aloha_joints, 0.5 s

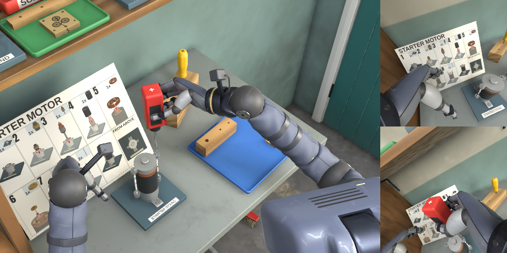R joints 52 22 -32 106 43 -63 85, 624 -5 336, 19 89 -41, 98 -20 1, 36, tips 15 19 124, 21 70 125, 3 70 125, -13 71 121, -27 66 109. L joints 41 23 -15 109 31 -97 48, 596 182 207, 9 -38 -92, -97 -24 0, 96, tips 15 12 123, 21 -106 124, 4 -106 125, -13 -107 122, -28 -104 102. Torso joints 736. Base. Camera -82 304 1145, 57 -33 -75, -49 -87 1
[0.712, 0.407, -0.269, 1.910, 0.544, -1.699, 0.840, 1.00, 0.015, 0.012, 0.123, 0.021, -0.106, 0.124, 0.004, -0.106, 0.125, -0.013, -0.107, 0.122, -0.028, -0.104, 0.102, 0.901, 0.376, -0.552, 1.846, 0.742, -1.095, 1.479, 0.38, 0.015, 0.019, 0.124, 0.021, 0.070, 0.125, 0.003, 0.070, 0.125, -0.013, 0.071, 0.121, -0.027, 0.066, 0.109, 0.736, 0.000, 0.000, 0.000]

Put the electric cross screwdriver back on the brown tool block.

[0.712, 0.407, -0.268, 1.912, 0.544, -1.700, 0.841, 1.00, 0.015, 0.012, 0.123, 0.021, -0.106, 0.124, 0.004, -0.106, 0.125, -0.013, -0.107, 0.122, -0.028, -0.104, 0.102, 0.892, 0.376, -0.554, 1.848, 0.736, -1.088, 1.478, 0.22, 0.017, 0.051, 0.115, 0.020, 0.054, 0.121, 0.005, 0.058, 0.120, -0.013, 0.067, 0.121, -0.028, 0.066, 0.109, 0.736, 0.000, 0.000, 0.000]
